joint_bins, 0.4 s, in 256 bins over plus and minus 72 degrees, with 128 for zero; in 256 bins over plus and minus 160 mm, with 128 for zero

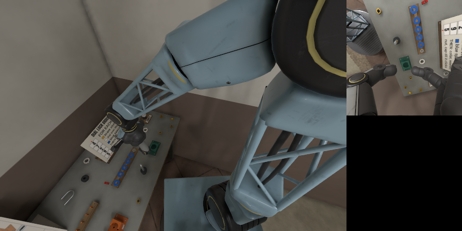R joints -16 6 40 131 -7 41 10, 323 364 231, 3 4 -100, 64 77 5, 32, tips 0 -29 158, 30 122 160, 0 26 160, -30 122 160. Torso joints 455. Base. Camera 17 200 822, 64 -3 -76, -4 -100 0

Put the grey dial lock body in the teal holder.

114 131 124 135 120 119 188 54 128 128 128 128 128 128 128 128 128 128 128 128 128 128 128 128
